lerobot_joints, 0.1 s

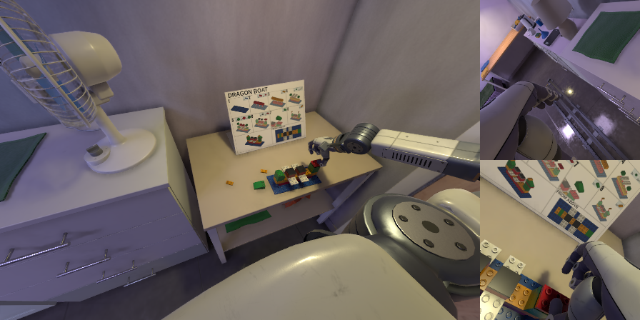R joints 82 112 -104 119 60 -38 37, 363 -540 95, 0 0 -100, 96 -27 0, 24, tips 16 20 106, 17 74 108, 6 43 72, -10 41 61, -21 40 55. L joints -4 143 56 115 124 -116 112, 322 242 521, -5 4 -100, -45 -89 -2, 96, tips 15 12 123, 21 -106 124, 4 -106 125, -13 -107 122, -28 -104 102. Torso joints 629. Base. Head -29 48. Camera 118 -38 599, 58 -33 -74, -49 -87 0
{"right_j1.pos": 82.5, "right_j2.pos": 112.5, "right_j3.pos": -103.9, "right_j4.pos": 119.0, "right_j5.pos": 59.6, "right_j6.pos": -37.7, "right_j7.pos": 36.9, "right_grip.pos": 25, "right_thumb_x.pos": 16.0, "right_thumb_y.pos": 19.6, "right_thumb_z.pos": 106.3, "right_index_x.pos": 16.8, "right_index_y.pos": 73.6, "right_index_z.pos": 107.6, "right_middle_x.pos": 6.1, "right_middle_y.pos": 43.2, "right_middle_z.pos": 71.6, "right_ring_x.pos": -9.8, "right_ring_y.pos": 41.4, "right_ring_z.pos": 60.7, "right_little_x.pos": -21.4, "right_little_y.pos": 39.8, "right_little_z.pos": 55.2, "left_j1.pos": -4.0, "left_j2.pos": 143.3, "left_j3.pos": 56.0, "left_j4.pos": 114.6, "left_j5.pos": 123.6, "left_j6.pos": -115.5, "left_j7.pos": 111.6, "left_grip.pos": 100, "left_thumb_x.pos": 15.0, "left_thumb_y.pos": 12.0, "left_thumb_z.pos": 123.1, "left_index_x.pos": 21.1, "left_index_y.pos": -105.7, "left_index_z.pos": 124.2, "left_middle_x.pos": 4.0, "left_middle_y.pos": -106.2, "left_middle_z.pos": 125.3, "left_ring_x.pos": -12.6, "left_ring_y.pos": -106.9, "left_ring_z.pos": 121.5, "left_little_x.pos": -28.2, "left_little_y.pos": -104.4, "left_little_z.pos": 102.2, "t1.pos": 629.2, "forward.pos": 0.0, "left.pos": 0.0, "turn_left.pos": 0.0, "pan.pos": -29.3, "tilt.pos": 48.1}

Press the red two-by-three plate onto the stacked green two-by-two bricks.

{"right_j1.pos": 82.0, "right_j2.pos": 110.9, "right_j3.pos": -104.4, "right_j4.pos": 118.0, "right_j5.pos": 58.4, "right_j6.pos": -37.1, "right_j7.pos": 38.5, "right_grip.pos": 25, "right_thumb_x.pos": 16.7, "right_thumb_y.pos": 19.5, "right_thumb_z.pos": 106.4, "right_index_x.pos": 17.0, "right_index_y.pos": 73.9, "right_index_z.pos": 107.1, "right_middle_x.pos": 6.1, "right_middle_y.pos": 43.9, "right_middle_z.pos": 73.4, "right_ring_x.pos": -9.8, "right_ring_y.pos": 39.2, "right_ring_z.pos": 64.2, "right_little_x.pos": -21.4, "right_little_y.pos": 38.8, "right_little_z.pos": 59.3, "left_j1.pos": -3.8, "left_j2.pos": 143.2, "left_j3.pos": 56.1, "left_j4.pos": 114.7, "left_j5.pos": 123.7, "left_j6.pos": -115.6, "left_j7.pos": 111.7, "left_grip.pos": 100, "left_thumb_x.pos": 15.0, "left_thumb_y.pos": 11.9, "left_thumb_z.pos": 123.1, "left_index_x.pos": 21.1, "left_index_y.pos": -105.6, "left_index_z.pos": 124.2, "left_middle_x.pos": 4.0, "left_middle_y.pos": -106.2, "left_middle_z.pos": 125.3, "left_ring_x.pos": -12.6, "left_ring_y.pos": -106.9, "left_ring_z.pos": 121.5, "left_little_x.pos": -28.2, "left_little_y.pos": -104.3, "left_little_z.pos": 102.2, "t1.pos": 629.4, "forward.pos": 0.0, "left.pos": 0.0, "turn_left.pos": 0.0, "pan.pos": -29.2, "tilt.pos": 48.1}
